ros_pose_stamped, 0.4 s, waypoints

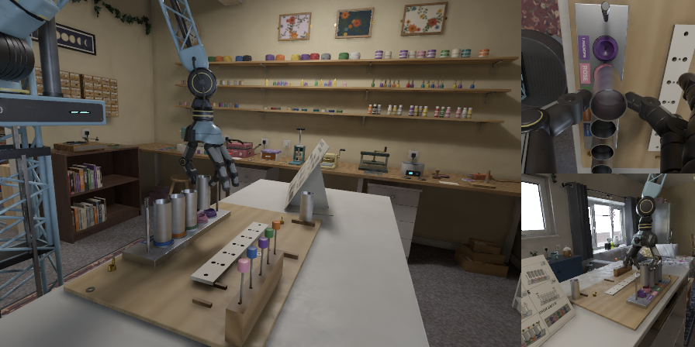R 530 284 168, 1 1 -100, 100 7 1, 37, tips 0 -31 175, 30 94 176, 0 29 178, -30 95 176. Base. Camera 1042 -391 369, -42 88 -21, 90 44 5
pose: {position: {x: 0.5305, y: 0.2844, z: 0.1683}, orientation: {x: 0.682, y: 0.731, z: 0.006, w: 0.002}}
gripper: {position: 0.0373}
thumb: {thumb_x: 0.0000, thumb_y: -0.0312, thumb_z: 0.1752}
index: {index_x: 0.0303, index_y: 0.0941, index_z: 0.1763}
middle: {middle_x: 0.0000, middle_y: 0.0293, middle_z: 0.1777}
ring: {ring_x: -0.0303, ring_y: 0.0949, ring_z: 0.1760}
base: {forward: 0.0000, left: 0.0000, turn_left: 0.000}

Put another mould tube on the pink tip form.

pose: {position: {x: 0.5241, y: 0.2747, z: 0.1572}, orientation: {x: 0.678, y: 0.735, z: 0.002, w: 0.001}}
gripper: {position: 0.0227}
thumb: {thumb_x: 0.0000, thumb_y: -0.0182, thumb_z: 0.1713}
index: {index_x: 0.0303, index_y: 0.0940, index_z: 0.1763}
middle: {middle_x: 0.0000, middle_y: 0.0080, middle_z: 0.1713}
ring: {ring_x: -0.0303, ring_y: 0.0948, ring_z: 0.1760}
base: {forward: 0.0001, left: 0.0000, turn_left: 0.000}
